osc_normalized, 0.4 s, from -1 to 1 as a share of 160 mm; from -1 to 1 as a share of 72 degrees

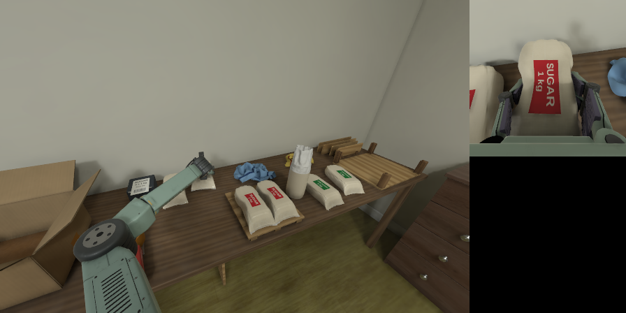R 993 -150 87, 77 -14 -62, -18 -98 0, 74. Base. Camera 242 -34 594, 81 -32 -48, -37 -93 0

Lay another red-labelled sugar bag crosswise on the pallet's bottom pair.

[-0.205, -0.174, 0.179, 0.001, 0.005, -0.185, -0.17, 0.000, 0.000, 0.000]
